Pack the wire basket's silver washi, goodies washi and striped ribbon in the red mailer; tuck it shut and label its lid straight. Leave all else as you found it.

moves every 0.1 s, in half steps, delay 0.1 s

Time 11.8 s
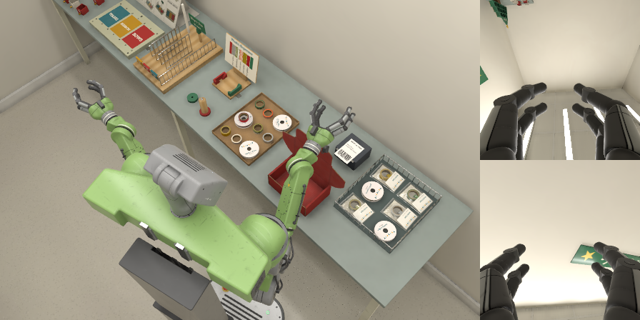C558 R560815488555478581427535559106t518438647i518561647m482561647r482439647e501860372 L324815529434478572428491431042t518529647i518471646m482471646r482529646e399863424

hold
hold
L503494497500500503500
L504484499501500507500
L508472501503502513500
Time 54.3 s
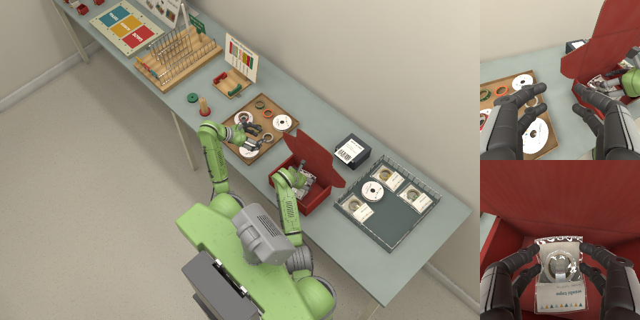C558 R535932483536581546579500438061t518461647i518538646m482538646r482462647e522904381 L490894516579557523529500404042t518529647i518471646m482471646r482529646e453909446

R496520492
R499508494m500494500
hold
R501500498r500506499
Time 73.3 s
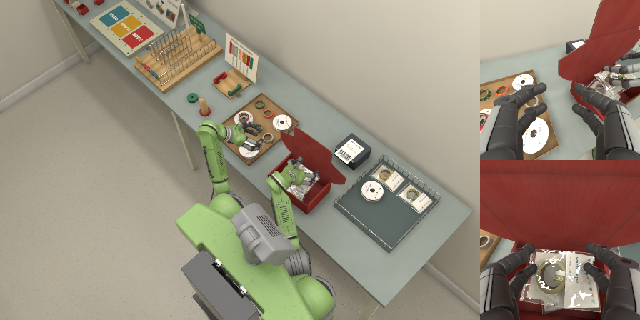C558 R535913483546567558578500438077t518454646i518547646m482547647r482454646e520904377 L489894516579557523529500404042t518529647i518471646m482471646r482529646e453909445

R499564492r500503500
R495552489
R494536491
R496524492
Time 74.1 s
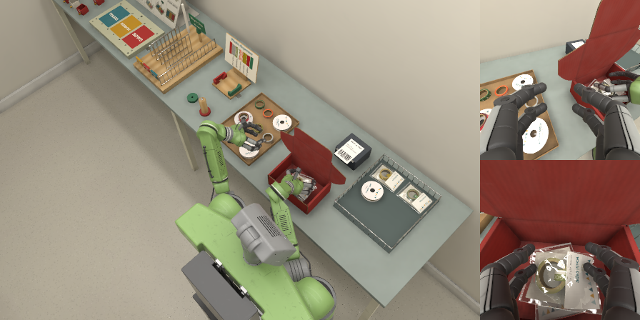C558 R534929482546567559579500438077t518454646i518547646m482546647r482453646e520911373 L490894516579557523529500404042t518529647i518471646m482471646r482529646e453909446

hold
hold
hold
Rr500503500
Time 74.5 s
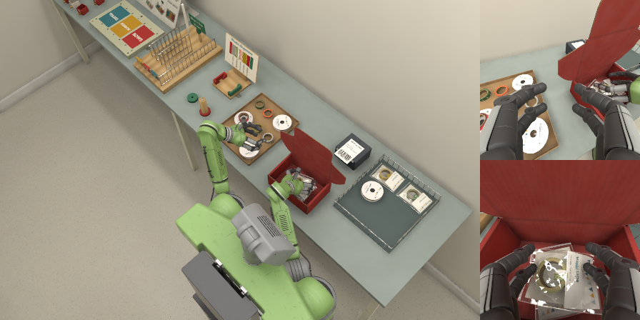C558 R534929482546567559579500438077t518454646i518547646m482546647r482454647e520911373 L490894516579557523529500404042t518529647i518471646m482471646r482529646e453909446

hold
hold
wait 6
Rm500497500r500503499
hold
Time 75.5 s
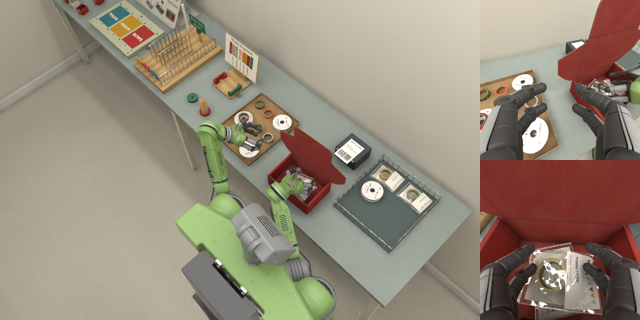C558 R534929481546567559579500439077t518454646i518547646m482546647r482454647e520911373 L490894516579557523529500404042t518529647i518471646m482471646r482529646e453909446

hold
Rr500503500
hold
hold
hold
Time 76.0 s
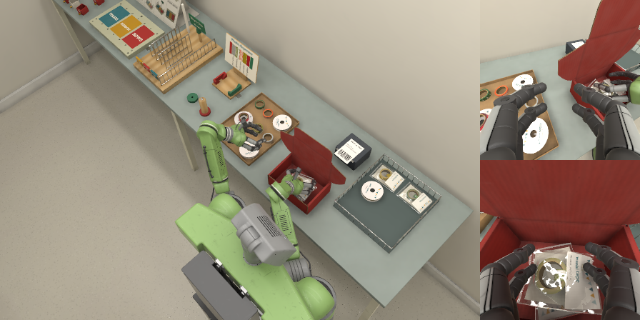C558 R534929482546567559579500438077t518454646i518547646m482546647r482454646e520911373 L490894516579557523529500404042t518529647i518471646m482471646r482529646e453909446

hold
hold
Rr500503501
hold
hold
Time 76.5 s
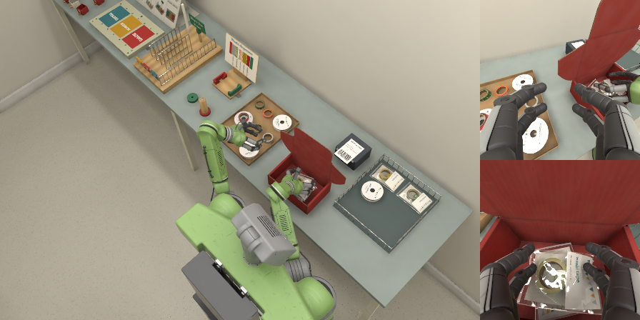C558 R534929482546567559579500438077t518454646i518547646m482546647r482454647e520911373 L490894516579557523529500404042t518529647i518471646m482471646r482529646e453909446

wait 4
Rr500502500
Rm500498500
hold
Rm500498501
Rt500495500i500504500m500503501r500498500
Rt500490500i500510500m500509500r500490500
Rt500485500i500514500m500516500r500483500
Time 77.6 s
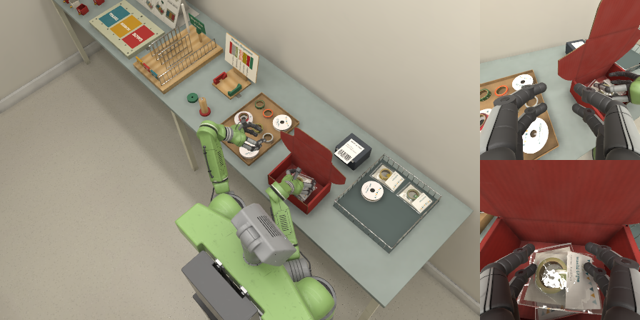C558 R534929482546567559579500438082t518451647i518549646m482549647r482452647e520911373 L490894516579557523529500404042t518529647i518471646m482471646r482529646e453909446

Rt500485500i500517500m500520499r500477498
Rt500488500i500514500r500477497
Rt500491500m500507499r500489499
Rr500500501
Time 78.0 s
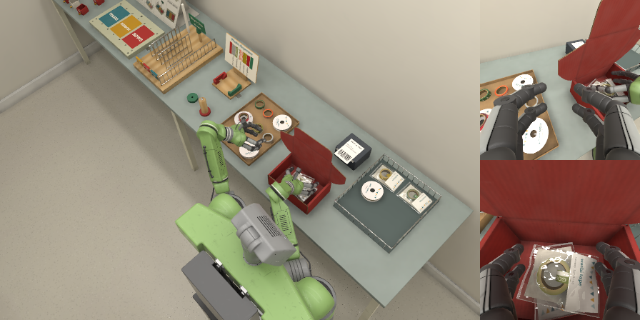C558 R534929482546567559579500438120t519433647i518569647m482569647r482425645e520911373 L490894516579557523529500404042t518529647i518471646m482471646r482529646e453909446

Rt500499500r500506502
hold
hold
R500494497r500501500
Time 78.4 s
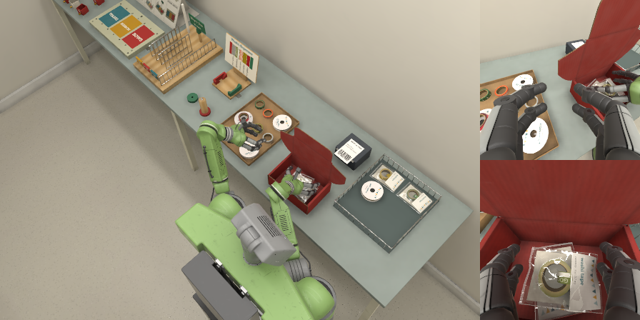C558 R534929482546567559579500438124t519430647i518570646m482570646r482429647e520911373 L490894516579557523529500404042t518529647i518471646m482471646r482529646e453909446

R500484497
R500466497
R496444495
R498426486500498500500
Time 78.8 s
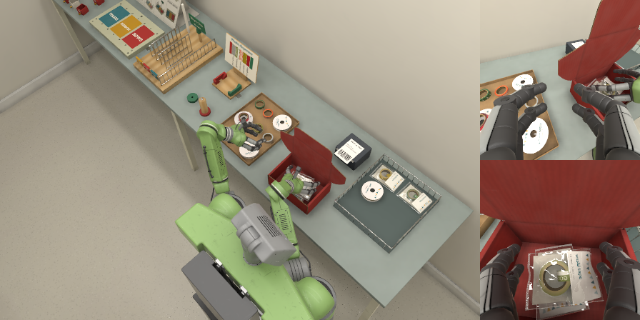C558 R534924481546567559579500438124t519430647i518570646m482570646r482430647e520908374 L490894516579557523529500404042t518529647i518471646m482471646r482529646e453909446

R504416473500494500500
R519412459503490500500
R536422442506484499500
R549434429506478499500
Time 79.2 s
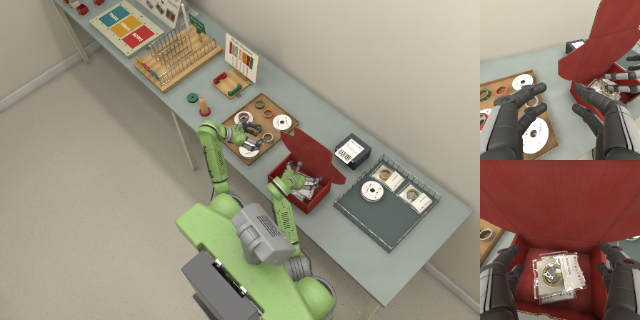C558 R536906475542566563583501444124t519430647i518570646m482570646r482430647e522905369 L489894516579557523528499404042t518529647i518471646m482471646r482529646e453909446

R557440425506474499500
R561442426507472500500
R565446431508472499500
R573448437507472497500
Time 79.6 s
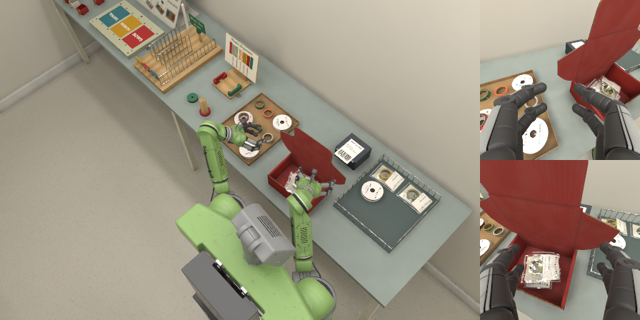C558 R548893460528562573592503461124t519430647i518570646m482570646r482430647e530907356 L490894516579557523528500404042t518529647i518471646m482471646r482529646e453909446

R582452445508472499500
R590454455508472499500
R596460464509472497500
R599464474511472498500
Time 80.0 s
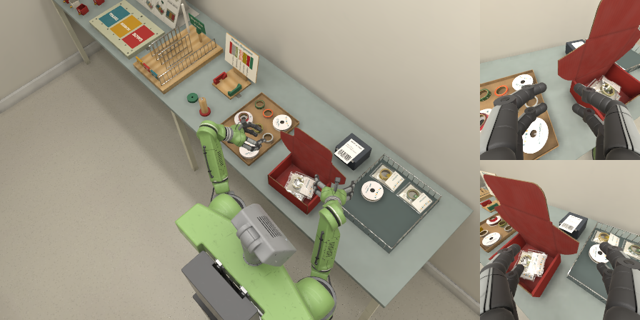C558 R566883450512556582598503483124t519430647i518570646m482570646r482430647e540905352 L489894516579557523528500404042t518529647i518471646m482471646r482529646e453909446

R602468483513472499500
R605470490514472498500
R606474496514472498500
R606476498513474499500
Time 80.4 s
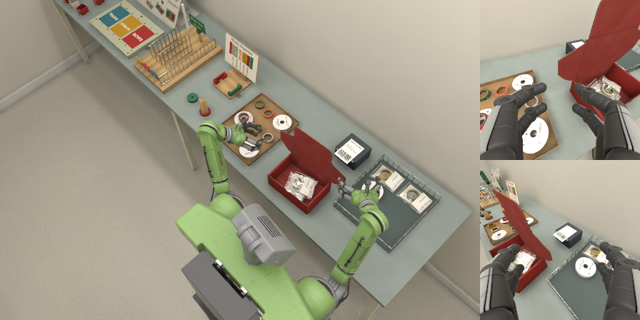C558 R586877447497550587600503502124t519430647i518570646m482570646r482430647e551901354 L489894516579557523529500404042t518529647i518471646m482471646r482529646e453909446

R606476498514474498500
R606476498514474498500
R605476500514476498500
R602476500512476496500
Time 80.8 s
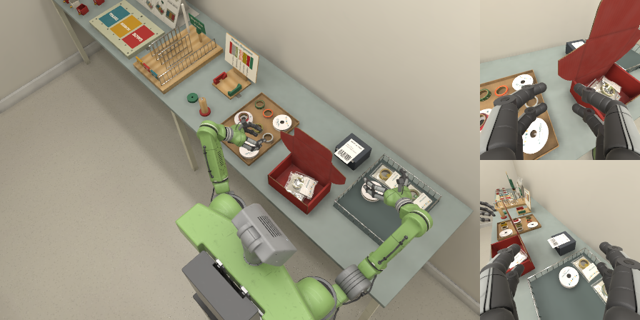C558 R612871447476541588597500526124t519430647i518570646m482570646r482430647e576888359 L490894516579557523529500404042t518529647i518471646m482471646r482529646e453909446

R597476501512478496500
R585478501511480498500
R562484499508486499500
R537490499506492499500
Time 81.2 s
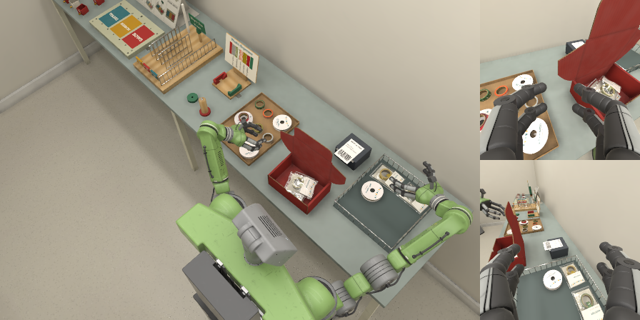C558 R630867448463534586591496541124t519430647i518570646m482570646r482430647e590875361 L490894516579557523529500404042t518529647i518471646m482471646r482529646e453909446

R514496500
hold
Re513534509
R498498499
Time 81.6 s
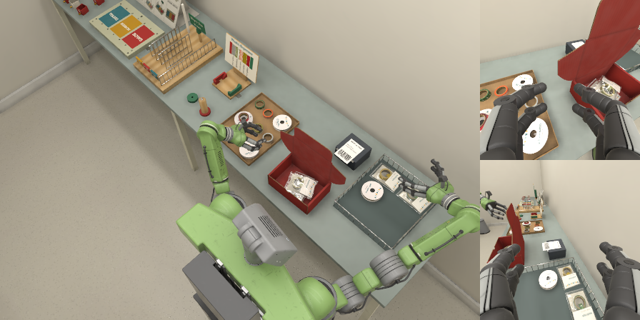C558 R635866448460532585590495544124t519430647i518570646m482570646r482430647e594870362 L490894516579557523529500404042t518529647i518471646m482471646r482529646e453909445

hold
hold
B499501500
B495507500
B488517500
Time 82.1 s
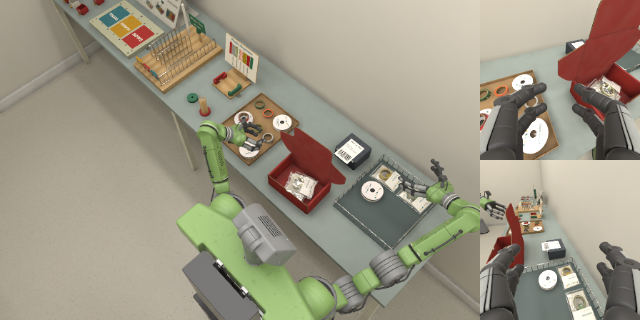C558 R635866448460533586590495544124t519430647i518570646m482570646r482430647e593870362 L489894516578558523529500404042t518529647i518471646m482471646r482529646e451909446

B480527501
B473535502
B468542502
B464548502
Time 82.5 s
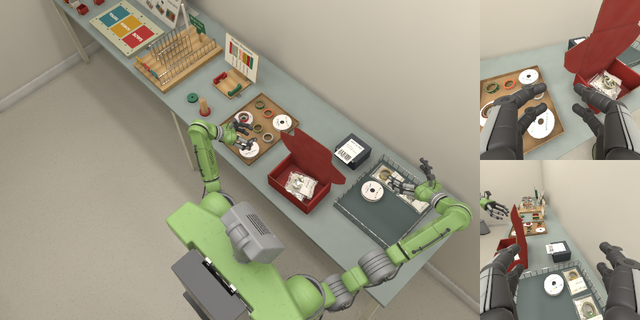C558 R622866451459532585590495544124t519430647i518570646m482570646r482430647e581870365 L477894519578558523529500404042t518529647i518471646m482471646r482529646e439909448

B463550501
B462551502
B463549502
B465546502
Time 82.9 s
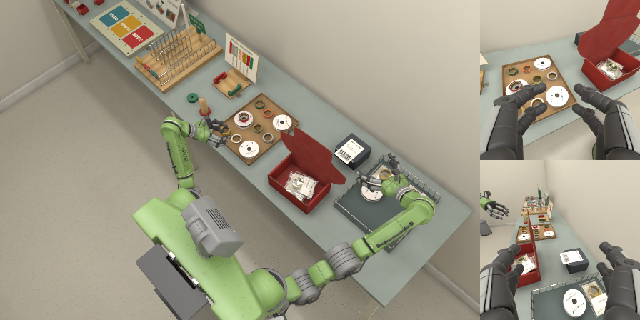C558 R591866458459533585589495545124t519430647i518570646m482570646r482430647e548870372 L445894525578557524529500404042t518529647i518471646m482471646r482529646e405909454

B469542501
B474536501
B479527501
B486517501
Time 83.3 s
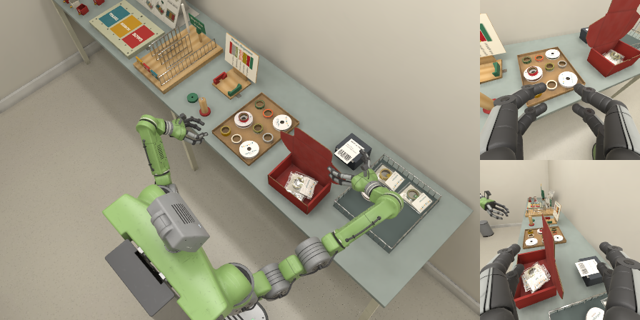C558 R568865463459533585589495545124t519430647i518570646m482570646r482430647e528870376 L422894529578557524530499405042t518529647i518471646m482471646r482529646e386909458

B494508501
hold
hold
hold
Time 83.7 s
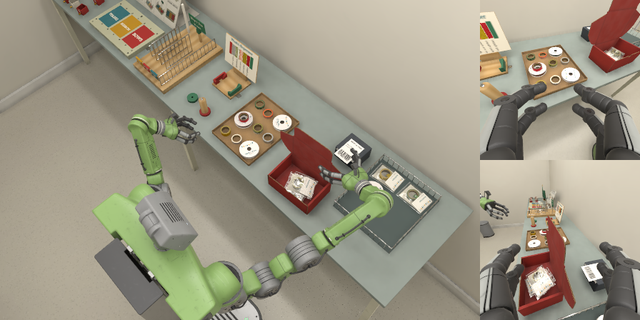C558 R565866463459533585589495545124t519430647i518570646m482570646r482430647e526870377 L419894529578557524530500405042t518529647i518471646m482471646r482529646e383909458

hold
hold
hold
hold
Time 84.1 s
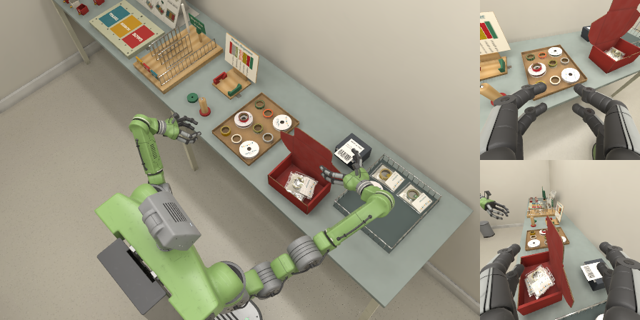C558 R565865463459533585589495545124t519430647i518570646m482570646r482430647e526870377 L418894529578557524530500405042t518529647i518471646m482471646r482529646e383909458

hold
hold
R502498494500498500500t500501500i500498500m500498500r500501500 L518492496501506498500
R504498491t500507500i500492500m500492500r500507500e510498500 L536486494501510496500
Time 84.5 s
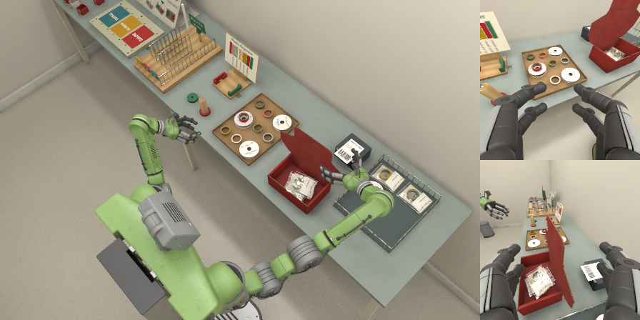C558 R565866463458533585589495545124t519430647i518570646m482570646r482430647e526870377 L419894530578557524529500404042t518529647i518471646m482471646r482529646e383909459

R508500489500496500500t500512500i500488500m500488500r500512500e513500499 L559480493500516493500
R508502489502496501500t500510500i500488500m500488500r500511500e513500499 L577474492500522493500
R509502491503496500500t500507500i500488500m500488500r500511500e510494500 L590472491501526491500
R507504490501496498500t500505500i500488500m500488500r500511500e510492500 L594470489501526488500
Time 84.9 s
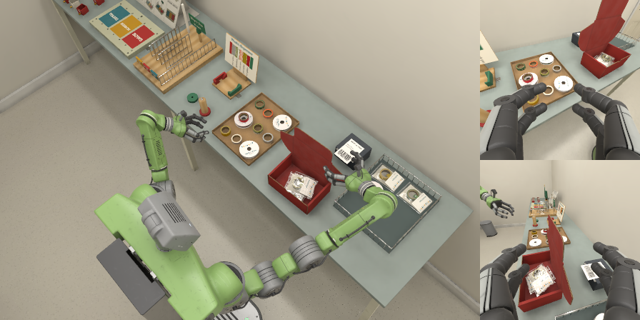C558 R567866462456532584588495547101t519441647i518558647m482558647r482441647e528870377 L431890528583554515518499402042t518529647i518471646m482471646r482529646e387907462

R506502492500496500500t500505500i500488500m500488500r500511500e512492501 L594468489501526488500
R505504496502494501500t500506500i500488500m500488500r500511500e512492504 L596468490503528490500
R504506498502494501500t500508500i500488500m500488500r500511500e514492505 L597468491503528490500
R504506498500494500500t500509500i500488500m500488500r500511500e512492504 L596470490501526488500
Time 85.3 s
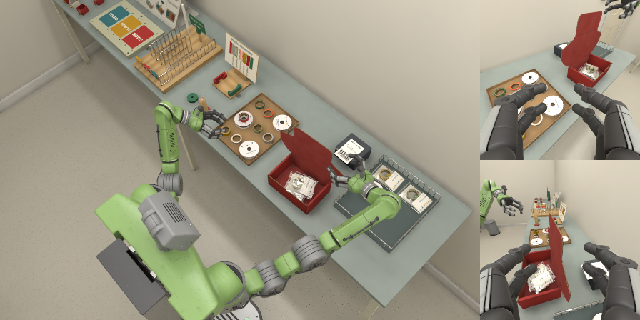C558 R569867461453531582586495551076t519450647i518542647m482542647r482456647e531868377 L456883526588547495494499400042t518529647i518471646m482471646r482529646e398902471

R503506500500496500500t500509500i500489500m500489500r500512500e511494505 L596470490501526488500
R498504503t500509500i500495500m500495500r500506500 L596468490501526488500
R493504507500498500500t500510500i500496500m500496500r500505500 L596468490501526488500
R490504510t500508500i500499500m500499500r500501500 L596470490503526490500
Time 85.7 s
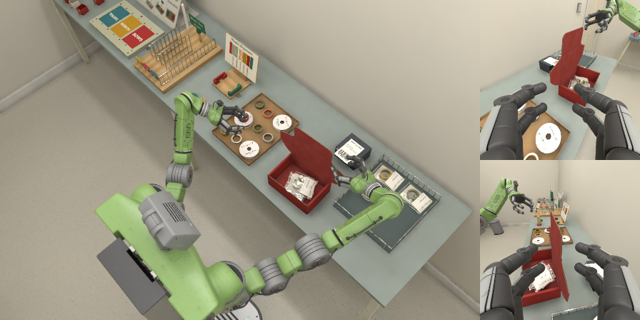C558 R569869462451531581584495553054t518461647i518531647m482531647r482467647e532867378 L477876523589540476474500404042t518529647i518471646m482471646r482529646e409895478

R489504512t500503499i500492499m500492499r500508499 L597468491503526490500
R490504510t500502500i500499500m500499500r500503500 L596470490501526488500
R490504507t500502500i500499500m500499500r500502500 L594476486500522490500
R491502506t500506499i500495499m500495499r500505499 L589482483501518491500
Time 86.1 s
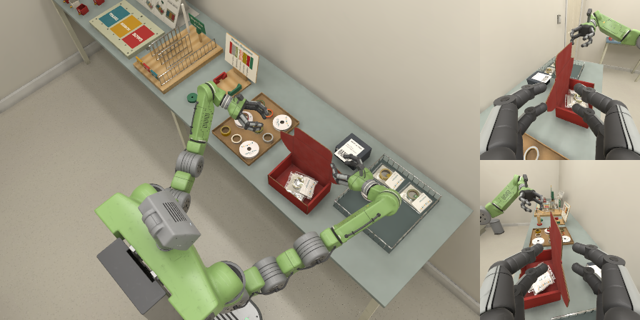C558 R568870465450531581584495554044t518467647i518527646m482527646r482472647e531869380 L499870521584533458454503411042t518529647i518471646m482471646r482529646e422883484

R491502506t500502500i500501500m500501500r500499500 L576494476502512494500
R492500504t500502500 L560508472
R492500504 L542512476501500498500
R492500504 L527508483
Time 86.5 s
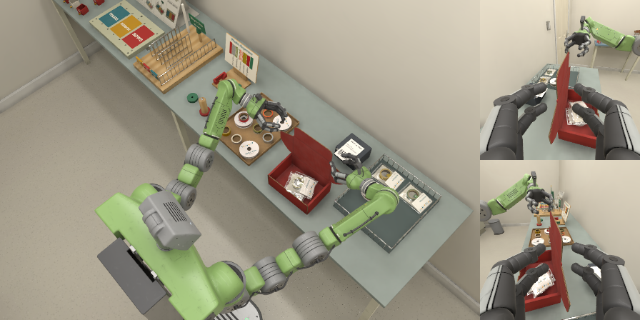C558 R566871466450531581584495554040t518471646i518528646m482527646r482472647e531869381 L515870516582531451447505415042t518529647i518471646m482471646r482529646e430880483

Ri500501500 L511504491
Rm500501500 L501502496
hold
hold
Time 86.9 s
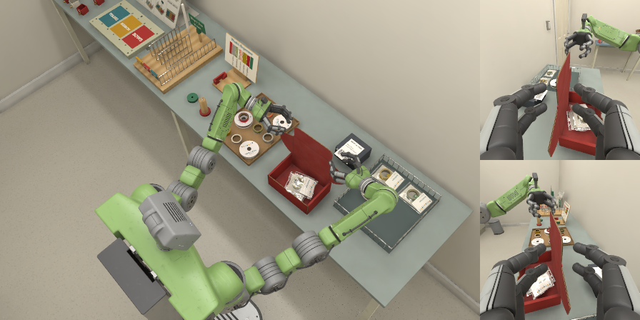C558 R566871467450531581584495554041t518471646i518529646m482528646r482471647e530870381 L518871514582531452448506415042t518529647i518471646m482471646r482529646e431881483

hold
hold
R494498498
L496500499
R494498498
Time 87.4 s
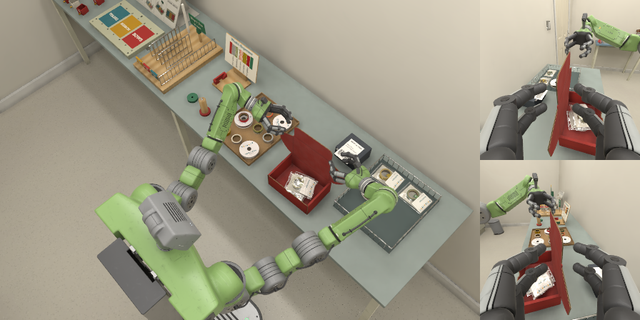C558 R566871467450531581584495554041t518471646i518529646m482529646r482471647e530870381 L517871514582531452448506415042t518529647i518471646m482471646r482529646e430881483

hold
hold
hold
R491502506501500498500t500505500i500495500m500496500r500505500 L509502491t500495500i500505500m500505500r500495500
R483506517 L519506487
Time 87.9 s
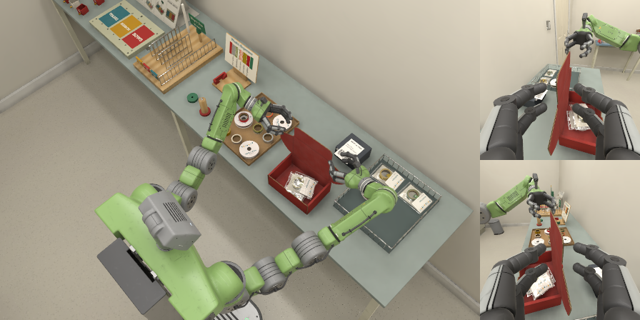C558 R565871467450531581584495554041t518471646i518529646m482529646r482471647e530870381 L517871515582531452448506415042t518529647i518471646m482471646r482529646e430881483

R476510530501500498500t500505500i500495500m500496500r500505500 L530510479503502500500t500495500i500505500m500505500r500495500
R472514536502500497500t500504500i500496500m500496500r500505500 L538512475504502498500t500499500i500502500m500502500r500498500
R472514536t500501500i500499500m500499500r500501500 L538514475t500491497i500513496m500513496r500487496
R475512534t500504499i500494499m500494499r500506498 L534512477t500498500i500502500m500502500r500498500
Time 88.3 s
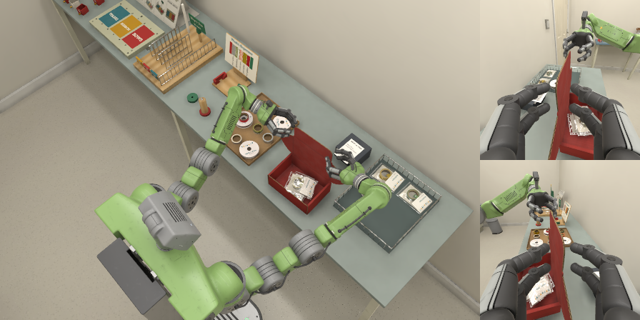C558 R560874475451531581584492554028t518478646i518523646m482524646r482478647e527874385 L525874510582531451447507416030t518523647i518477646m482477646r482523646e435883480

R479508526t500501500i500498500m500498500r500501500 L524508480t500494498i500509498m500509498r500492498
R484506518t500502500i500497500m500498500r500503500 L516506484t500502501i500496502m500496502r500504502
R491502509t500499501i500501501m500500501r500499501 L509502491t500502501
hold
